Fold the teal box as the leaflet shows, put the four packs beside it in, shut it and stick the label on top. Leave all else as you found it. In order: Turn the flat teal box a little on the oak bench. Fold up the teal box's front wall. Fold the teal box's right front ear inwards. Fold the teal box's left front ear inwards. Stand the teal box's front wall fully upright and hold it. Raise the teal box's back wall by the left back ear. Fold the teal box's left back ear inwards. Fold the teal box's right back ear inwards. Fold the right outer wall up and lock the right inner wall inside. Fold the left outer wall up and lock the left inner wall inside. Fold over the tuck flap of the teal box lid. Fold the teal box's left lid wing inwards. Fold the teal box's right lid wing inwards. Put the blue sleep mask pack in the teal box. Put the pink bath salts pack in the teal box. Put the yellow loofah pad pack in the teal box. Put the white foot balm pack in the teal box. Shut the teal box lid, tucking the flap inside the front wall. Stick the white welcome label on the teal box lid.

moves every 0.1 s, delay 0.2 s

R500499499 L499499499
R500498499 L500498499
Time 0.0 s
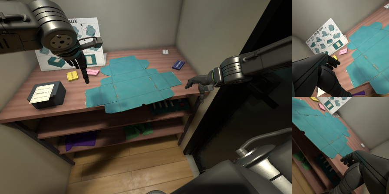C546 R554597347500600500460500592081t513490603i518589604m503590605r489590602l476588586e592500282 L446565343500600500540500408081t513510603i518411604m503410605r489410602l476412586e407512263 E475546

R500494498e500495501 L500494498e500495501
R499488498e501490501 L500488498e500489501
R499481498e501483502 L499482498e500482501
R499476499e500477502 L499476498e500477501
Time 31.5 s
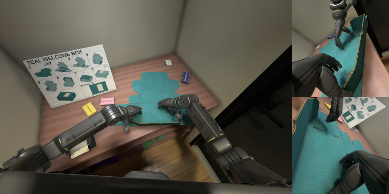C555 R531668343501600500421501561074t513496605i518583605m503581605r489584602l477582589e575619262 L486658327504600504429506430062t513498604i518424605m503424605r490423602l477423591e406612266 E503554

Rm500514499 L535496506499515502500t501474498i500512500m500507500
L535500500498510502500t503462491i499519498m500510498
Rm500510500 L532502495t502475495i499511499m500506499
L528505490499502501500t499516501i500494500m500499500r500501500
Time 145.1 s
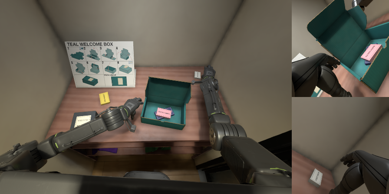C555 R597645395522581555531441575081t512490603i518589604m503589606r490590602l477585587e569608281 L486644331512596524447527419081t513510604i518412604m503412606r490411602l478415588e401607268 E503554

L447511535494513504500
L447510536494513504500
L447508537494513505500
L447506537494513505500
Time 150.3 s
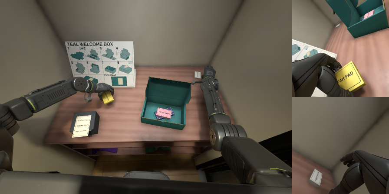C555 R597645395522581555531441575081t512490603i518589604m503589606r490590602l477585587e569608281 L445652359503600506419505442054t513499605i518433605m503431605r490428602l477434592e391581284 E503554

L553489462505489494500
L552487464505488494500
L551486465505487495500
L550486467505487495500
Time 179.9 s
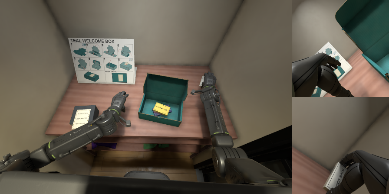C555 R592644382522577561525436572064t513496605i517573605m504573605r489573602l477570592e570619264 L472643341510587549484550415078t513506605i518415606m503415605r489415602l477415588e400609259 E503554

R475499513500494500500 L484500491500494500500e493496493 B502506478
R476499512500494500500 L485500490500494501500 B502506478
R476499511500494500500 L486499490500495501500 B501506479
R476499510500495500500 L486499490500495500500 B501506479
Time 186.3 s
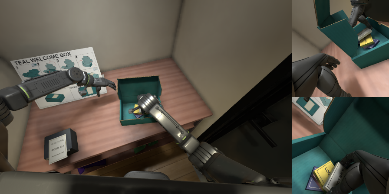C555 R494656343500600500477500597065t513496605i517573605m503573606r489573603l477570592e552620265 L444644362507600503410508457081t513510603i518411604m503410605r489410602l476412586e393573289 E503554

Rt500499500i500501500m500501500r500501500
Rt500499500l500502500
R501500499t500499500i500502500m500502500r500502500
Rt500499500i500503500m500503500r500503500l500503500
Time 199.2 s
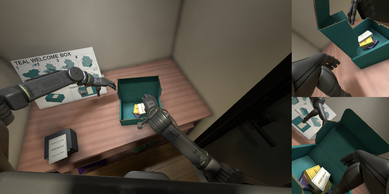C555 R500640334490593537476462590081t513492604i517585606m503586605r490586602l477582589e566625249 L444644362507600503410508457081t513510603i518411604m503410605r489410602l476412586e393573290 E503554

R489466498510503502500t500518502i500494501m500494500r500498500l500502499
R492466497511504503500t499511500i500486499m500485500r500486500l499491501
R494465497511504503500t500504498i500491499m500490500r500491500l499498501e489501501
R495465497510503502500t500491498i501504499m500502500r500501500l499503499
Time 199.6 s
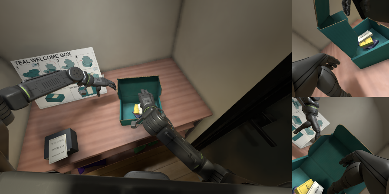C555 R496630334490588546480453586063t513504607i517580607m503580606r490580602l478577591e561626248 L444644362507600503410508457081t513510603i518411604m503410605r489410602l476412586e393573290 E503554

R497464497510503502500l500504499
R499464496510503502500i500505499l500502499
R501463496511503503500
R502462497510503503500l500503499
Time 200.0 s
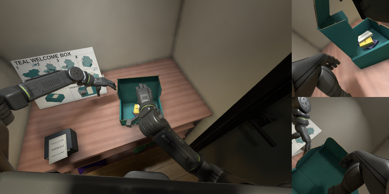C555 R494618334490582557485442580057t513505605i518574606m503574606r490575603l477576591e557626249 L444644362507600503410508457081t513510603i518411604m503410605r489410602l476412586e393573290 E503554

R501453502508503502500
R500447510506503501500e481492530
R498456526501501500500
R496473540496500499500
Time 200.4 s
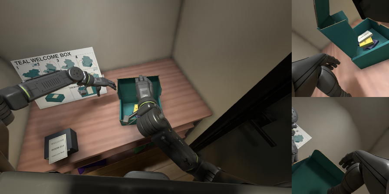C555 R494601335491574567490432573060t513503605i517576605m503576606r490576603l477576591e554626250 L444644362507600503410508457081t513510603i518411604m503410605r489410602l476412586e393573290 E503554

R495486549492500499500e487477550
R495492551491500499500e495472553
R495499551491500499500e504469552
R496508549491500499500e505471543
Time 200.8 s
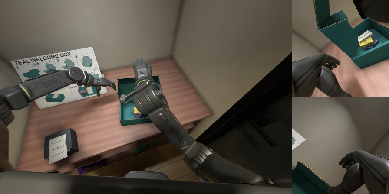C555 R492592348492577563490436576060t513503605i517576605m503576606r490576603l477577591e548621265 L444644362507600503410508457081t513510603i518411604m503410605r489410602l476412586e393573290 E503554

R497522542491500499500e502479528
R498532533491500499500
R500532518493500499500
R501526503
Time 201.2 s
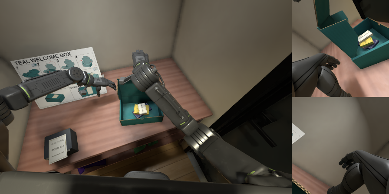C555 R491597364493584554489445583060t513503605i517576605m503576606r490576603l477577591e549611280 L444644362507600503410508457081t513510603i518411604m503410605r489410602l476412586e393573290 E503554

R503520486
R505517474501500501500
R506516463503500501500
R506516456505500501500
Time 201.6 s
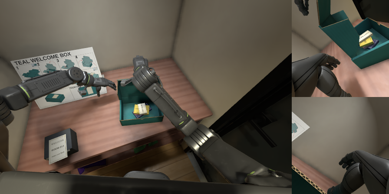C555 R491605366494586550489449585060t513503605i517576605m503576606r490576603l477577591e549612279 L444644362507600503410508457081t513510603i518411604m503410605r489410602l476412586e393573290 E503554

R507519451505500501500t500498499e518522462
R507523448505500501500e520521458
R507528447506500501500t500494499e522520454
R507531447506500500500e521517450 L505499500500501501500
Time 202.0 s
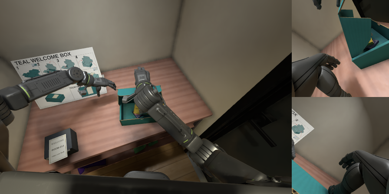C555 R492611350492583555489444582056t513507605i517576605m503576606r490576603l477577591e553619268 L444644362507600503410508457081t513510603i518411604m503410605r489410602l476412586e393573290 E503554

R507533450505500500500t499493500e520513452 L523501502500504502500
R506534456t499494500 L545504506500508502500
R505533466t499494500 L561506508500512503500
R504530475e506504468 L567506510499513503500
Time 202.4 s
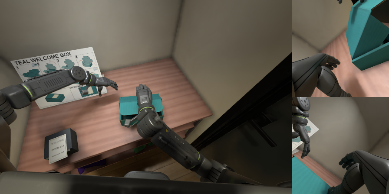C555 R494621333492579560490439579059t513504604i517576605m503576606r490576603l477577591e560625252 L449644363506600503409507460081t513510603i518411604m503410605r489410602l476412586e394573291 E503554

R503521485e502502478 L568506510499513503500
Rt500498500 L568506510499512503500
Rt500499500 L568506509500512503500e560506527
Rt501500500 L564505508500512502500e562506523
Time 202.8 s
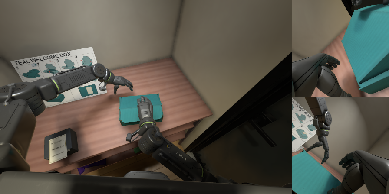C555 R495630325492579561490439578063t512500604i517576605m503576606r490576603l477577591e563627240 L471647366503600500403503474081t513510603i518411604m503410605r489410602l476412586e408577301 E503554

Rt501501500 L546503505
L524501502500504501500
Rt500502500
R499500499501500500500
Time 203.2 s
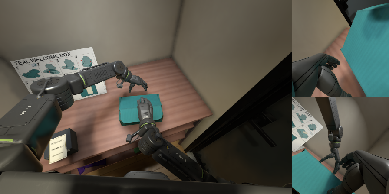C555 R494631325492579561490439579063t513500604i517576605m503576606r490576603l477577591e562627239 L490649368501600499401500486081t513510603i518411604m503410605r489410602l476412586e427579309 E503554

hold
Rt501501500
Rt501502500
hold
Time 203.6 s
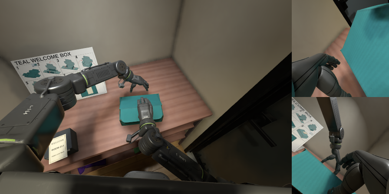C555 R495631325492579561489439578061t512502604i517576605m503576606r490576603l477577591e563627239 L491649368500600500401500486081t513510603i518411604m503410605r489410602l476412586e430579310 E503554

hold
L499499499
hold
Rt501501500 L499500500
hold
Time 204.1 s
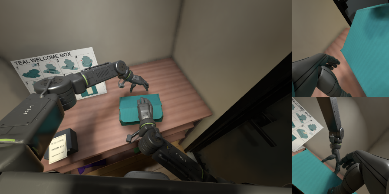C555 R494631325492579561489439578060t512503604i517576605m503576606r490576603l477577591e563627239 L491649368500600500401500486081t513510603i518411604m503410605r489410602l476412586e430579310 E503554

hold
hold
hold
hold
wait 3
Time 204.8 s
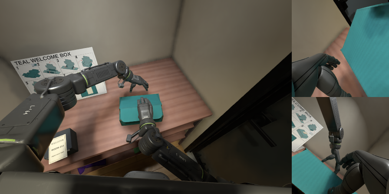C555 R494631325492579561489439578060t513503604i517576605m503576606r490576603l477577591e563627239 L490649369500600500401500486081t513510603i518411604m503410605r489410602l476412586e430579310 E503554

hold
Rt502500500
hold
hold
hold
hold
hold
Rt501500501
hold
hold
hold
hold
Rt500500499
hold
hold
Rt500499500
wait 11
Rt499499500
hold
hold
hold
hold
hold
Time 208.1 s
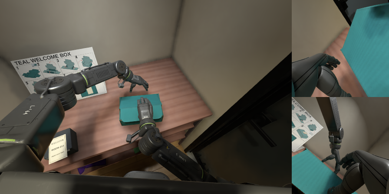C555 R494631325492579561490438578061t513502605i517576605m503576606r490576603l477577591e563627239 L490649369500600500401500486081t513510603i518411604m503410605r489410602l476412586e430579309 E503554

Rt500498500
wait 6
Rt499500500 L501514495
R501500499 L502527491
R501503498 L503527488
R502506497 L502516488
R501510499 L502506491
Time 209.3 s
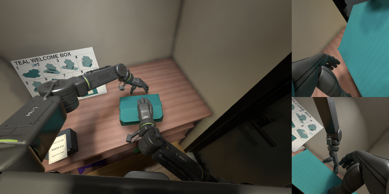C555 R495631325492579561490438578061t513502605i517576605m503576606r490576603l477577591e563627239 L491653367500600499401500486081t513510603i518411604m503410605r489410602l476412586e431582309 E503554

R501512503
R500513508
R500513511
R499511511t499501500
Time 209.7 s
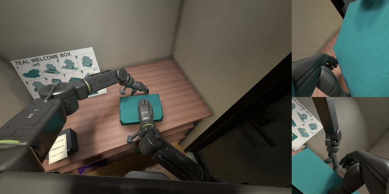C555 R495634326492579561490438578061t513502605i517576605m503576606r490576603l477577591e563627238 L491657365500600500401500486081t513510603i518411604m503410605r489410602l476412586e431584308 E503554

R499509511t499502500
R499508511t499503500 Li500501500
R499506511t500504500
R499504508t500505500
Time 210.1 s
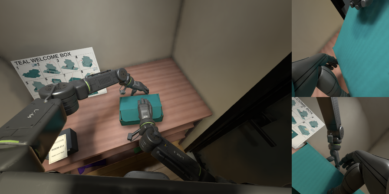C555 R494638329492579561490439578063t512500604i517576605m503576606r490576603l477577591e562627240 L491657365500600500401500486081t513510603i518411604m503410605r489410602l476412586e431584308 E503554

R500502504
Rt500506501 Li501501500
Li501502501
Rt500506501 Li501504501
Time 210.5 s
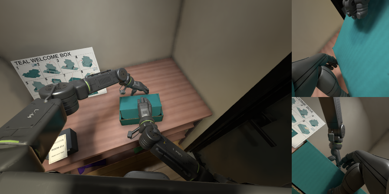C555 R494639332492579561490439578062t512501604i517576605m503576606r490576603l477577591e561627242 L491657365500600499401500486081t512510603i517412604m503410605r489410602l476412586e431584308 E503554

Li501505502
Rt500506500 Li501505501
Lt501500499i501506501
Li501506501
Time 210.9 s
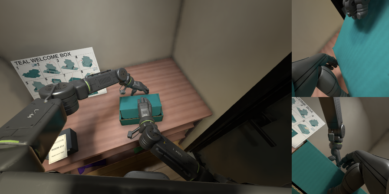C555 R494639332492579561490439578061t513502604i517576605m503576606r490576603l477577591e561627242 L491657365500600499401500486081t512510603i517414605m503410605r489410602l476412586e431584308 E503554

Lt502499500i501507502
Lt501499500i501508502
L499500498501501500500t502498501
Lt502497501i501506502
Rt499504501
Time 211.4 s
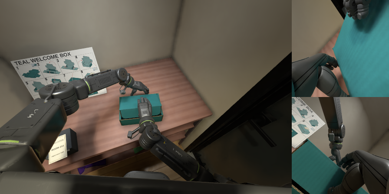C555 R494639332492579561490439578059t513504604i517576605m503576606r490576603l477577591e561627242 L491657365500600500401500486081t513509602i517419606m503410605r489410602l476412586e431584308 E503554

Li501506501
Rt499503501 Li501507501
Li502506501
Li502504501
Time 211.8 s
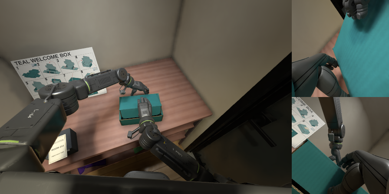C555 R494639332492579561490439578059t513504605i517576605m503576606r490576603l477577591e561627242 L491657365501600500401501487081t513508603i517419606m503410605r489410602l476412586e430584308 E503554

Rt499503500
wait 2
Rt499502500 Lt501499500
hold
Lt501499500
hold
Rt499502499
hold
Li502504501
hold
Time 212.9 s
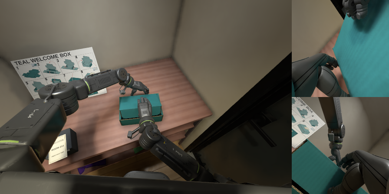C555 R494639332492579561490439578060t513503605i517576605m503576606r490576603l477577591e561627242 L491657365500600500401500487080t513507603i517418606m503410605r489410602l476412586e430584308 E503554

hold
Rt499502501
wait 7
Rt499503500
Lt500499500i502504501
hold
hold
hold
hold
hold
Li501503500
hold
hold
Lt501500500i501504501
hold
R500500502
